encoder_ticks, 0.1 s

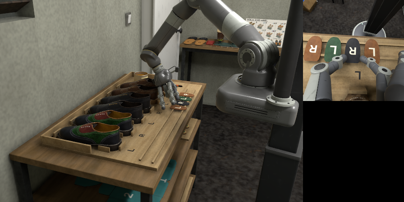R joints 27 54 16 93 -52 82 -120, 481 -179 47, -53 -11 -84, -20 98 0, 37, tips 0 -31 176, 30 125 157, 0 29 178, -30 124 157. Torso joints 852. Base. Camera -135 1151 641, 46 -80 -39, -86 -50 2
2351,2666,2234,3101,1456,2981,683,37,0,-31,176,30,125,157,0,29,178,-30,124,157,852,0,0,2048

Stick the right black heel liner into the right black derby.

2352,2666,2235,3103,1456,2977,686,38,0,-32,176,30,125,157,0,29,178,-30,124,157,852,0,0,2048
